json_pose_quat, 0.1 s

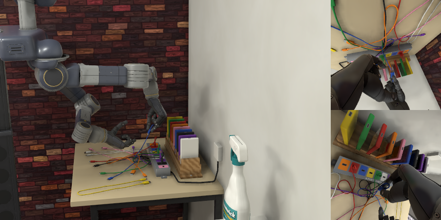R 515 15 153, -46 7 -89, 77 -47 -43, 0, tips 15 37 125, 16 55 126, 7 45 63, -10 42 56, -22 42 51. L 412 -1 153, 87 40 28, -36 11 93, 50, tips 15 -3 125, 15 -91 125, 6 -43 74, -10 -41 66, -21 -39 59. Base. Camera -71 -1752 739, 34 91 -26, 94 -35 -1
{"right": {"position": [0.515, 0.015, 0.153], "rotation": [0.150, -0.838, -0.492, 0.185], "gripper": 0.000, "thumb": [0.015, 0.037, 0.125], "index": [0.016, 0.055, 0.126], "middle": [0.007, 0.045, 0.063], "ring": [-0.010, 0.042, 0.056], "little": [-0.022, 0.042, 0.051]}, "left": {"position": [0.412, -0.001, 0.153], "rotation": [0.514, 0.255, 0.541, 0.615], "gripper": 0.050, "thumb": [0.015, -0.003, 0.125], "index": [0.015, -0.091, 0.125], "middle": [0.006, -0.043, 0.074], "ring": [-0.010, -0.041, 0.066], "little": [-0.021, -0.039, 0.059]}, "base": [0.000, 0.000, 0.000]}

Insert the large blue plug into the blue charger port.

{"right": {"position": [0.522, 0.023, 0.148], "rotation": [0.152, -0.836, -0.496, 0.180], "thumb": [0.016, 0.050, 0.121], "index": [0.018, 0.042, 0.121], "ring": [-0.011, 0.042, 0.056], "little": [-0.021, 0.041, 0.051]}, "left": {"position": [0.412, 0.004, 0.151], "rotation": [0.532, 0.144, 0.609, 0.570], "thumb": [0.016, -0.002, 0.124], "index": [0.015, -0.092, 0.126], "middle": [0.006, -0.044, 0.073], "ring": [-0.010, -0.041, 0.067]}}
